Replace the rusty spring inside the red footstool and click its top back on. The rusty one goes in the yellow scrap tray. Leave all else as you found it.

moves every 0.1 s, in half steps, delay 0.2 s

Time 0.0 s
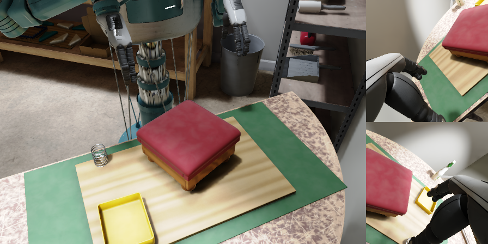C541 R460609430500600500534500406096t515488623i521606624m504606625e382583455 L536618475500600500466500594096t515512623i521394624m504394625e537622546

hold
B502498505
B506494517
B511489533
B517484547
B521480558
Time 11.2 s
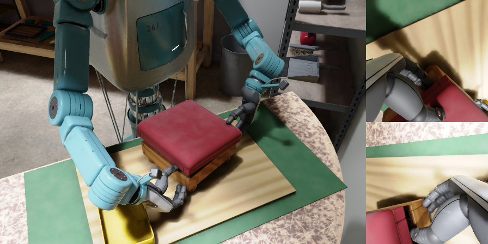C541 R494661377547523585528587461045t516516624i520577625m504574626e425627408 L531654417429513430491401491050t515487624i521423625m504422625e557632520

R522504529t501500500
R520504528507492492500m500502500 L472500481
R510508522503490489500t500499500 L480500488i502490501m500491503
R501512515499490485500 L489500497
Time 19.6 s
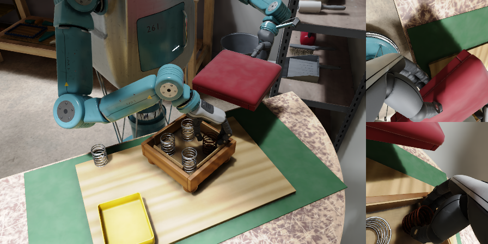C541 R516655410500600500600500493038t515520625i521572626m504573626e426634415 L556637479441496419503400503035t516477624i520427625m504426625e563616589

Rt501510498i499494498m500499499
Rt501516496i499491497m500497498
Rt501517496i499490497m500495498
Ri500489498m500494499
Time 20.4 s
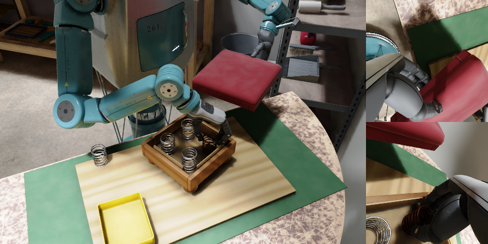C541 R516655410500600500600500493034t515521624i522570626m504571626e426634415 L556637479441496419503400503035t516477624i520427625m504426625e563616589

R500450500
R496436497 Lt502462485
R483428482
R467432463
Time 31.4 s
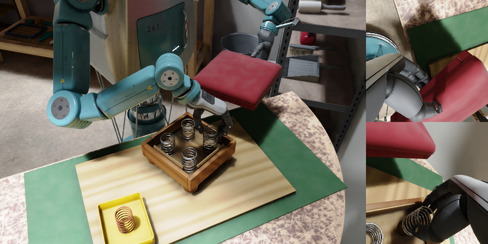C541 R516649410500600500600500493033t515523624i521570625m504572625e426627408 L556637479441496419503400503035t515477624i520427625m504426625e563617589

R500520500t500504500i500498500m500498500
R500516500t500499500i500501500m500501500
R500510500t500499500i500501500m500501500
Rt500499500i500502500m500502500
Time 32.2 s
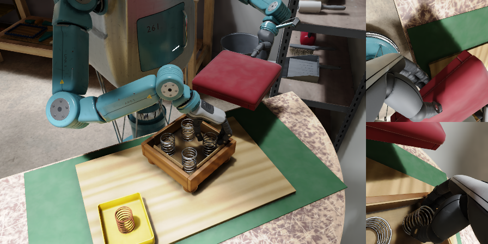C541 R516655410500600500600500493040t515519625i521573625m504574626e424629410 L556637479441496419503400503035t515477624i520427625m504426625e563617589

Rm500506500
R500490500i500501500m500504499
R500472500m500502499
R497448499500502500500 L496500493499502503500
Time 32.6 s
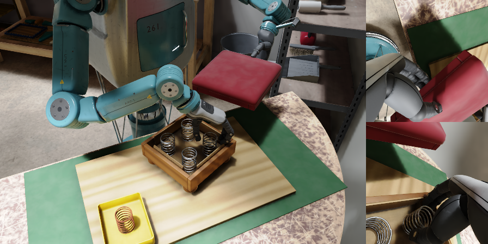C541 R516655410500600500600500493051t515514625i521578625m504582625e424629410 L556637479441496419503400503035t515477624i520427625m504426625e563617589

R492422498m500497500 L487500480
R469418489500502500500m500496501 L475502459497504504500
R438436477500504500500 L464504438497508506500
R412462468500504500500 L455504424498510505500
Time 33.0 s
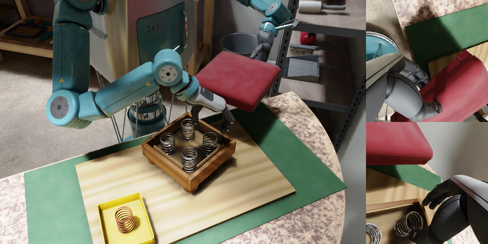C541 R515642409500600500600500492052t515514625i521579625m504582625e426626407 L554637476440496420503400503035t515477624i520427625m504426625e563618587

R400482463501504502500m500499500 L447504417499510503500
R396492463501504502500 L443504415498508501500
R396494463500504500500e381456516 L445504414498506501500
R396494463500504500500e380446526 L446504416498506501500
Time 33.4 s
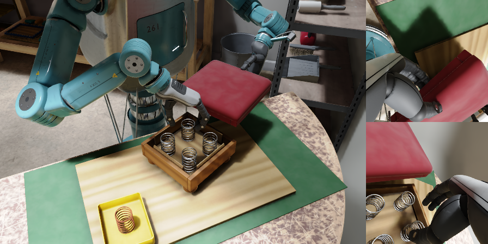C541 R496635403500600500599500488051t515514625i521579625m504580626e411619404 L543638460435493425506400503035t515477624i520427625m504426625e564627571

R400494463e391442534 L445504418498508501500
R404494465501504502500e415466544 L445504418498508501500
R407494466e436500555 L447504417498506501500
R418496469e455516551 L449506423500506500500
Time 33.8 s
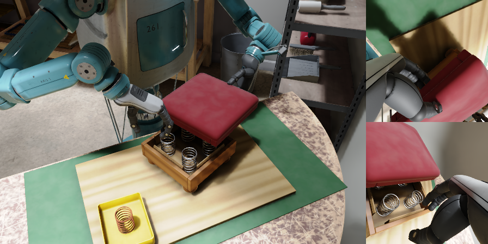C541 R474633395501600500599499486050t515514625i521579625m504580625e386608409 L531639442430493429507400503035t515477624i520427625m504426625e562634551

R438498477500504500500 L458510434500506500500
R461500487 L468516454502504499500
R484500495 L482518475508500494500
R497500499499500503500 L493516490509500491500
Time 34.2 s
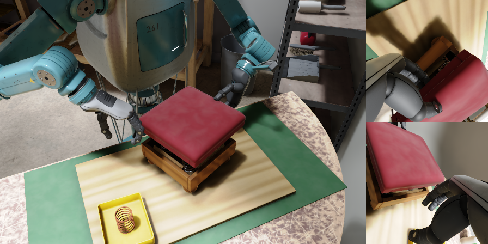C541 R459633390501600500599499484050t515514625i521579625m504580625e375610420 L521641427427494432506400502035t515477624i520427625m504426625e558636533

R500500500 L498508496
hold
hold
R506500503 L500504500501498497500
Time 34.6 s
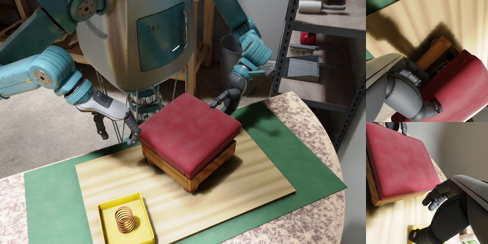C541 R458633389500600500599500484050t515514625i521579625m504580625e375611421 L519644425426501432501400497035t515477624i520427625m504426625e557635528

R515500508 L500510500503498496500
R525500512 L500514500503500496500
R533500514 L500514500t503470490i500519495m500508499
R542500518 Lt501489498i500507499m500503500
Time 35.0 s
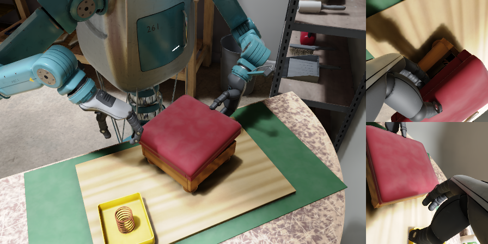C541 R460633390500600500599500484050t515514625i521579625m504580625e375610420 L519646425427504432499400496035t515477624i520427625m504426625e557635527

R551500523 Lt500501500i500499500m500499500
R557502526 L500498500t500501500m500499500
R557500526e540498465 L501498502t500501500i500498500m500498500
R558500528 L506502506500500500500t500501500i500498500m500498500
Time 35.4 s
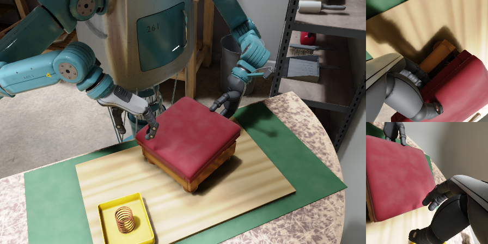C541 R469633394499600500599501484050t515514625i521579625m504580625e378606414 L519647425427505432498400495039t515479625i521426625m504425625e557635527

R561500529 L508504511502498499500t500506500i500495500m500494500
R560500527 L511504512i500495500m500494500
R558500528 L511502512501498497500t500504500i500495500m500495500
R558502528 L507502510501498497500
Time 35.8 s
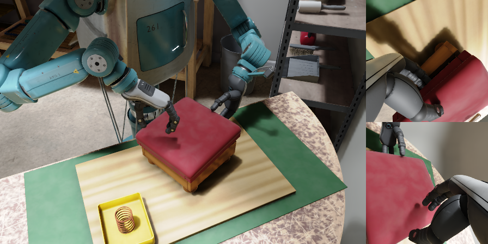C541 R482633400499600500599500484050t515514625i521579625m504580625e389608407 L520648426427505431498400495047t515482624i521420625m504420625e557635529

R558502528 L504502507501498497500
R557502526 L502508504i500501500
R551506523 L500512500501498497500i500502500m501501499
R535516515 L497516499t500499500m501502499
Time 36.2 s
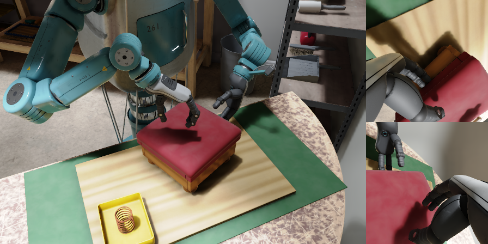C541 R495633406500600500599500484050t515514625i521579625m504580625e405616403 L522649428428507430496400494054t515485624i521416625m504416626e558635531

R519524510 L497516499502498499500i500503500m500503500
R509524504 L498514501502498499500i500504500m500504501
R503518501 L500512500501498497500i500504500m500504501
R500510500 L500508500m500503500
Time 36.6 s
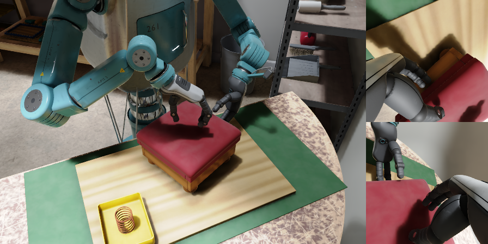C541 R501637409499600500599500484050t515514625i521579625m504580625e413620404 L522652428429508430495400493051t515484624i521419625m504418625e557636531

hold
hold
hold
R500510500
R499522498
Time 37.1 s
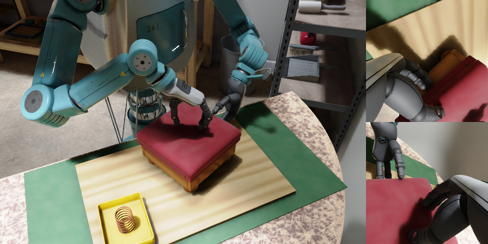C541 R502639409500600500599500484050t515514625i521579625m504580625e413621405 L522653428430509429494400493047t515484624i521422625m504422625e557636532

R499526498
R497524499
R498522501
R496528500
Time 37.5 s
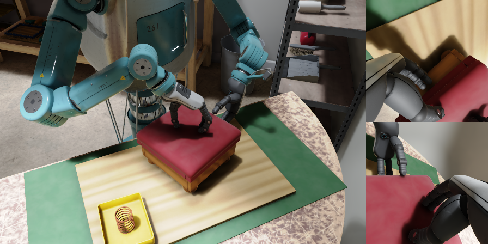C541 R501642409500600500599500484050t515514625i521579625m504580625e412622406 L522653428430509429494400493047t515484624i521422625m504422625e557636532

R494536501i500501500
R493540499
R493542499t500501499
Rt500501500
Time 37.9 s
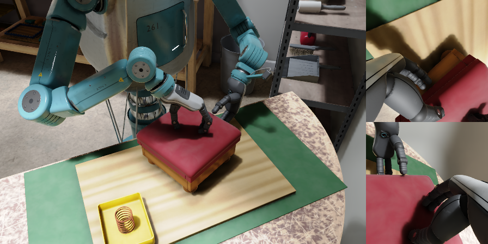C541 R502643409503600499599497484050t515514625i521579625m504579625e410623407 L522653428430509429494400493047t515484624i521422625m504422625e557636532

Rm500501502
Ri500502501
R496538500t500500501i500503501m500503502
R496526500i499504501 L500498496
R497510499m500504502 L499496494
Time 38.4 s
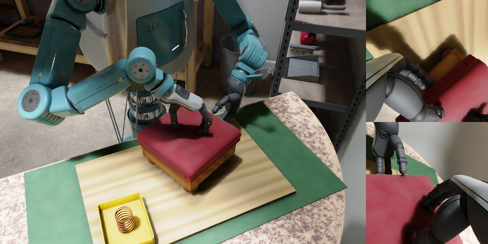C541 R502643409503600498599497484050t515513624i521579625m504579624e410623407 L522653428430509429494400493047t515484624i521422625m504422625e557636532

R496482497i500505501m500504502 L499496494
R492454498t500498500i500506501m500505502 L498496496
R471432493t500492500i500507500m500508500 L499494498
R446430488t500487500i500510499m500511499
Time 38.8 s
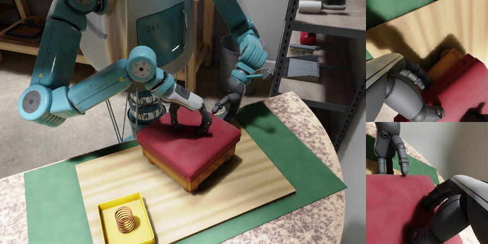C541 R501642409501600500599499484054t515513625i521582626m504582626e411622406 L521653427430509429494400493047t515484624i521422625m504422625e557637531

R435442485t500483500i500513499m500514499 L499496498
R436454487t500482498i500515499m500516499e440462498
R450468491t500487498i500512499m500513499 L500496500
R467480493 L500494500
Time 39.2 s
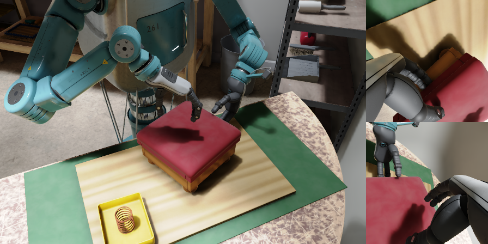C541 R492628406500600499599500484078t515501625i521594626m504594626e404614402 L521652427430509429494400493048t515484624i521422625m504421625e557636531

R484492495 Lm499502500
Li500503500
R500500500 Lm500504500
Li501504500m500504499
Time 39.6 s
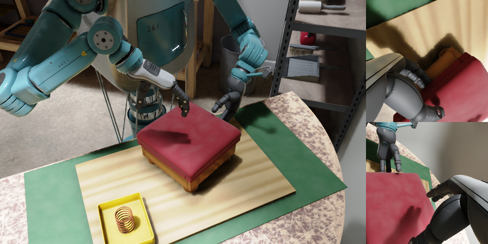C541 R484623405500600500599500484096t515488623i521604625m504606625e397609403 L521651427430509429494400493049t515484624i521420625m504420626e557636531

Lt500504500i501501500m500501499
R492498498 L501504502
R481496494 L506510506
R467496488 L516508517
R457494484 L526502527i499499500m500499500
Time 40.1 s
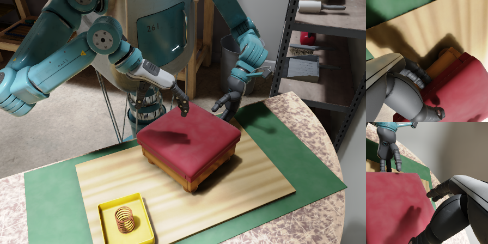C541 R483623405500600500599500484096t515488623i521604625m504606625e396608403 L521651427430509429494400493052t515487624i522419626m504419625e557636531

R447490481 L536494537
R439490479e439486535 L543484545t500502500i499497500m500497501
R444490480 L545464546t500507500i500492500m500492501
R454492482 L542450543t500513500i500487500m500487500
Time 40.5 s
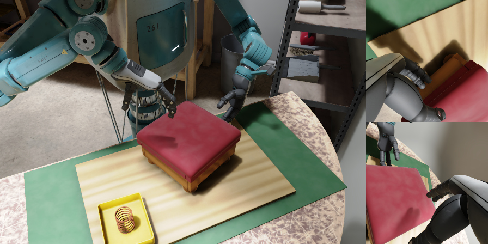C541 R474621402500600500599500484096t515488623i521604625m504606625e385602407 L527651432430509429494400493053t515488624i521420626m504420625e559635536

R466494487 L531454533t500517500i500484500m500483500
R476498493 L520468521500500500500t500517499i500486500m500482500
L509482509t500512498i500491499
R497500499 Li500493498
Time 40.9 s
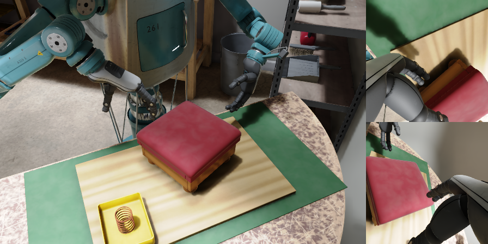C541 R464619398500600500599500484096t515488623i521604625m504606625e379606413 L535643441430509429494400493079t515500625i521406626m504406626e565632544

Li500496499
R500500500
hold
hold
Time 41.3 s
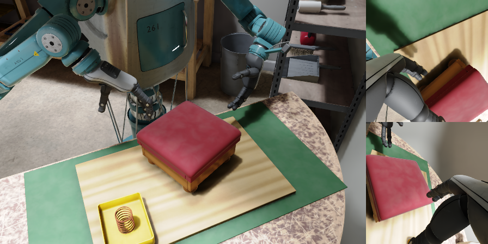C541 R463619398500600500599500484096t515488623i521604625m504606625e379607414 L536640443430509429494400493096t515512623i521395624m504394626e566631545

hold
hold
hold
hold
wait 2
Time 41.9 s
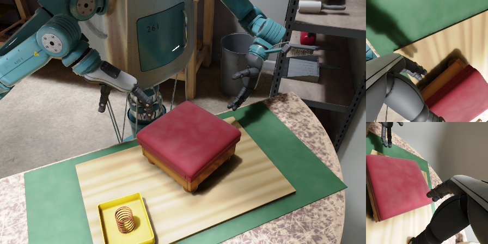C541 R463619398500600500599500484096t515488623i521604625m504606625e379607414 L536640442430509429494400493096t515512623i521394624m504394626e566631545

hold
hold
hold
hold
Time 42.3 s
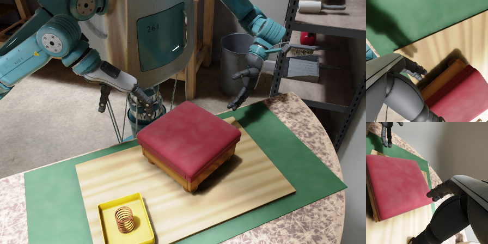C541 R463619398500600500599500484096t515488623i521604625m504606625e379607414 L536640442430509429494400493096t515512623i521394624m504394626e566631545

hold
hold
hold
hold
